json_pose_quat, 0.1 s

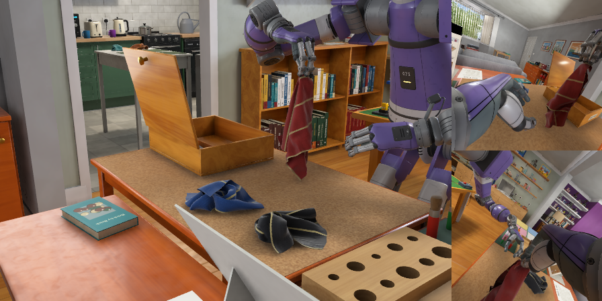R 408 -55 1078, 0 34 -94, -1 94 34, 0, tips 14 41 124, 20 52 126, 4 55 124, -12 48 121. L 402 127 921, 1 -84 -54, -97 13 -22, 36, tips 15 -21 124, 21 -73 125, 4 -72 125, -12 -73 121. Base. Camera 1264 825 1239, -53 -79 -30, -83 56 -1
{"right": {"position": [0.408, -0.055, 1.078], "rotation": [0.000, -0.003, 0.985, 0.172], "gripper": 0.000, "thumb": [0.014, 0.041, 0.124], "index": [0.020, 0.052, 0.126], "middle": [0.004, 0.055, 0.124], "ring": [-0.012, 0.048, 0.121]}, "left": {"position": [0.402, 0.127, 0.921], "rotation": [0.292, 0.539, -0.691, 0.383], "gripper": 0.036, "thumb": [0.015, -0.021, 0.124], "index": [0.021, -0.073, 0.125], "middle": [0.004, -0.072, 0.125], "ring": [-0.012, -0.073, 0.121]}, "base": [0.000, 0.000, 0.000]}

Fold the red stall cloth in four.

{"right": {"thumb": [0.018, 0.069, 0.110], "index": [0.019, 0.031, 0.116], "middle": [0.005, 0.051, 0.121]}, "left": {"rotation": [0.292, 0.538, -0.692, 0.383], "ring": [-0.013, -0.072, 0.121]}}
